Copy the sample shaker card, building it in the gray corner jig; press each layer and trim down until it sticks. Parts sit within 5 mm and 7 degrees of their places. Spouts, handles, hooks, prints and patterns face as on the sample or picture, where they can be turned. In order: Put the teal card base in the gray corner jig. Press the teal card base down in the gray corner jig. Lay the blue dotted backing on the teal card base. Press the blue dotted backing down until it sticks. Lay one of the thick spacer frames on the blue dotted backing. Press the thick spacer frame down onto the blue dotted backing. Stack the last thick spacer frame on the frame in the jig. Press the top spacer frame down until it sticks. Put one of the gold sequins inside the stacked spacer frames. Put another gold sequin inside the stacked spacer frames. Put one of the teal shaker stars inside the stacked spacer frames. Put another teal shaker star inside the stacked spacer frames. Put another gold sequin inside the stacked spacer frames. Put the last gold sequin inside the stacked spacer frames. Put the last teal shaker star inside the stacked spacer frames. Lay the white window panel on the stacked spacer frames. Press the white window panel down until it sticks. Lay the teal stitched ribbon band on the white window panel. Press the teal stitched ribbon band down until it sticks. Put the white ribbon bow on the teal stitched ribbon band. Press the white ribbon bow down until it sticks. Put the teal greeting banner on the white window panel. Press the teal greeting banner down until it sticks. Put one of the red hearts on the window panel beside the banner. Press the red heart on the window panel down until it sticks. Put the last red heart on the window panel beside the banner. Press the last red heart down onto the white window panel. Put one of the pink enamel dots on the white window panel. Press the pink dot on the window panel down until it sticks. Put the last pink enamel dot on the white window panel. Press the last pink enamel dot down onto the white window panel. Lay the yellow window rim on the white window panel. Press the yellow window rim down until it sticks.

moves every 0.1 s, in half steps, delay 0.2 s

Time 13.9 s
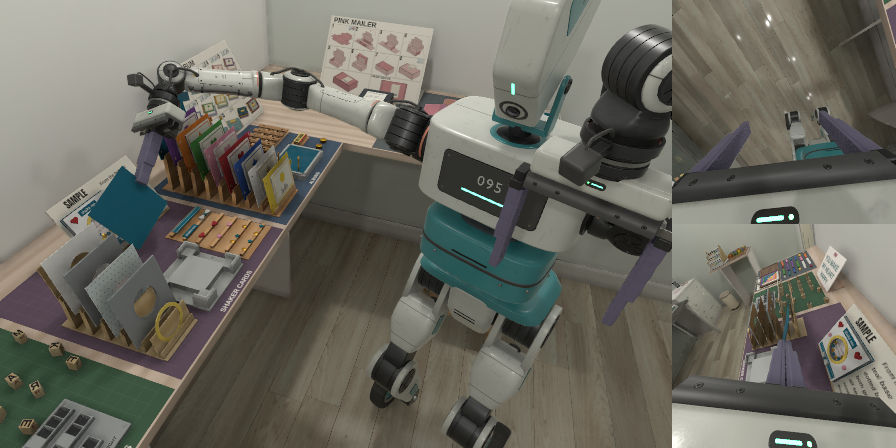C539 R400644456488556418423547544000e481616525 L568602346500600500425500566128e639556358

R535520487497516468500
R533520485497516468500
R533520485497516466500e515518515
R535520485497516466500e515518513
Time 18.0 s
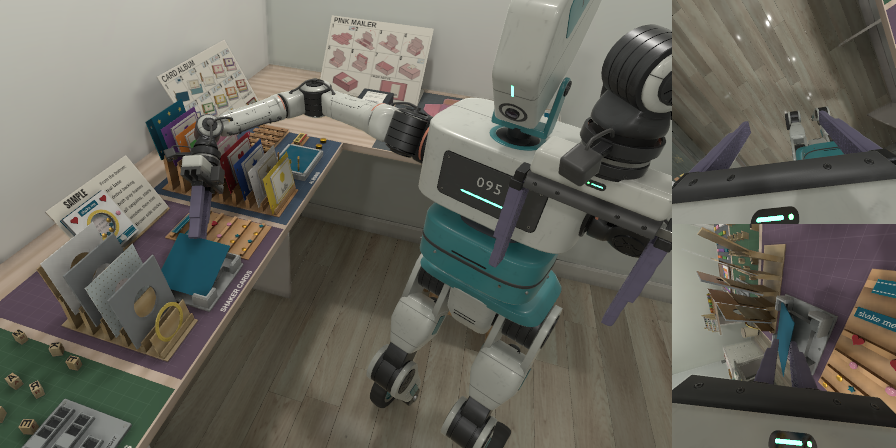C539 R428672444501559420520579558020e492626538 L568602346500600500425500566128e639557358

R503528506510500497500
R502526504508500499500
R502518504506500499500
R501512506
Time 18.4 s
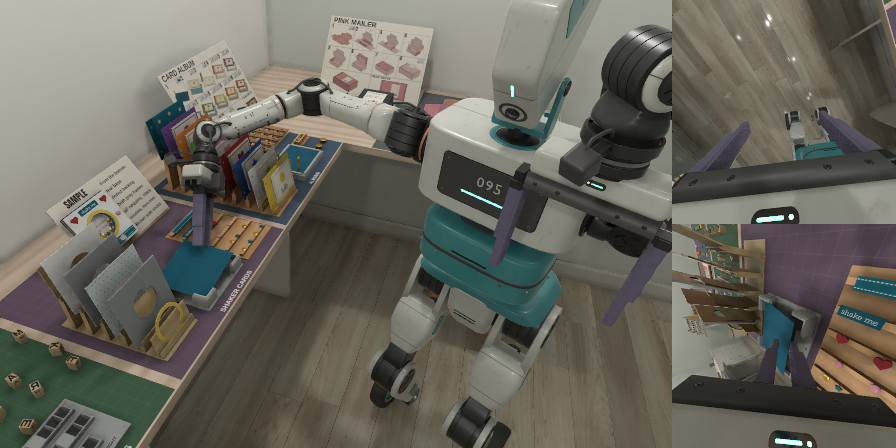C539 R429679446502567425522573565020e490625537 L568602346500600500425500566128e639557358

R503510510
R505508512e509512507
R503500510
R504492504
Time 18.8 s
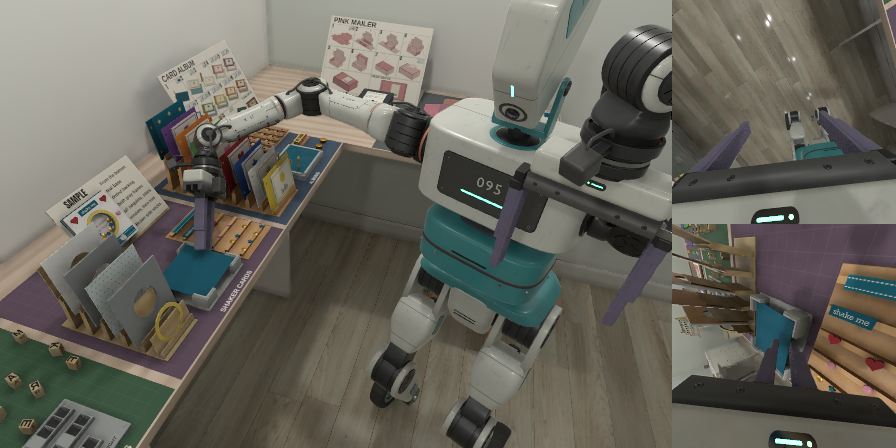C539 R429683448503569427522571567020e490625537 L568602346500600500425500566128e639557358

R512488499508500497500
R519488492519500494500
R505492468519500494500
R489496447514500495500
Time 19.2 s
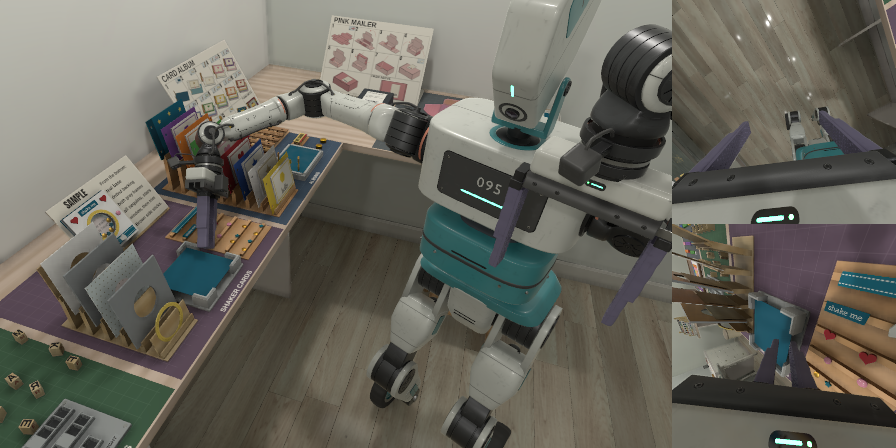C539 R431682449504570429523569569020e491626538 L568602346500600500425500566128e639556358

R486500459
R494504481
hold
hold
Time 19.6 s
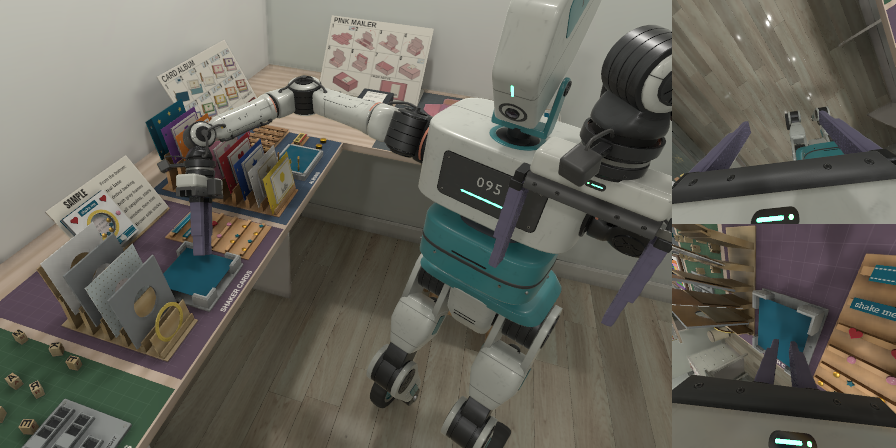C539 R430680441506577437525560576020e484621531 L567603346500600500425500566128e639556358

hold
R500504500
R498508500
R498514500
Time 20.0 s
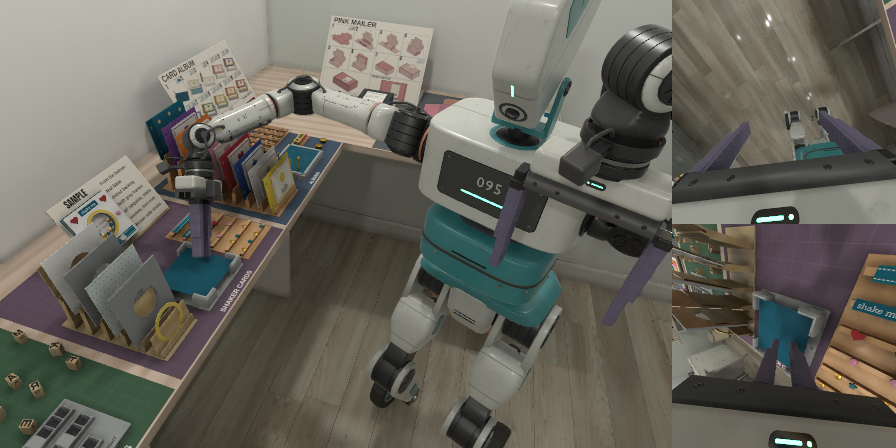C539 R430681440506577437525560576020e484621530 L568602346500600500425500566128e639556358

R500516500
hold
hold
hold
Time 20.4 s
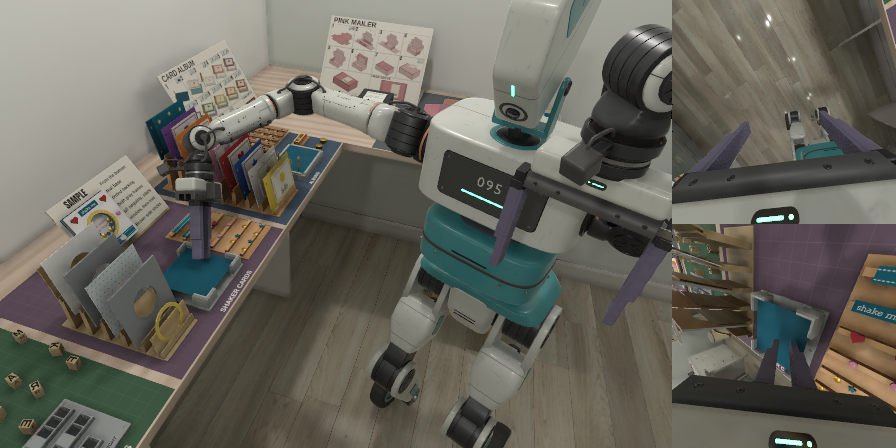C539 R430682440506577436525561575020e484621530 L568602346500600500425500566128e639556358

R500498500
R500486500
R497480494499496510500
R493484489496492520500
R487486487494488526500
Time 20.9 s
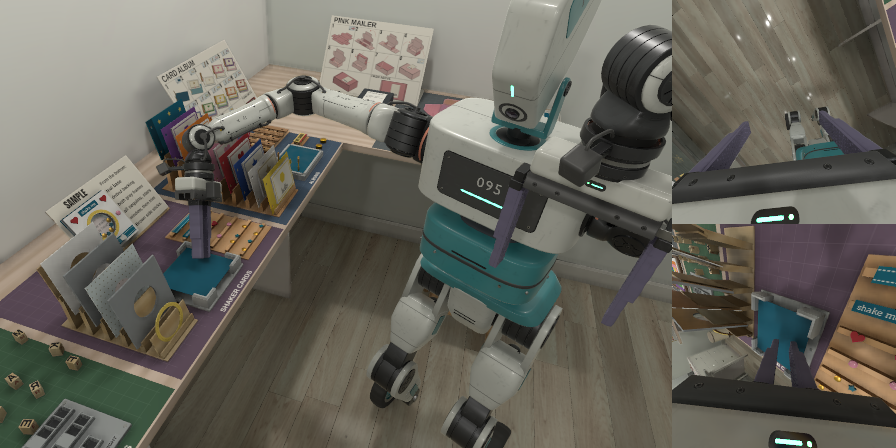C539 R430681440506577437525560576020e484621530 L567602346500600500425500566128e639557358

R485486485491486531500
R485484483491486533500
R485484483491486533500
R485484483491484533500
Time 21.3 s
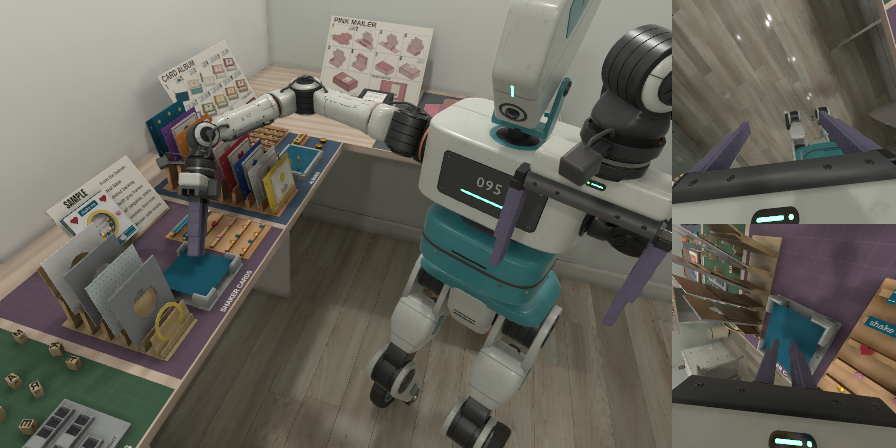C539 R427678437497575433507567574020e486622532 L567602346500600500425500566128e639557358

R485486485493486534500
R485486485493486534500
R485484483491486533500
R485486483491486531500
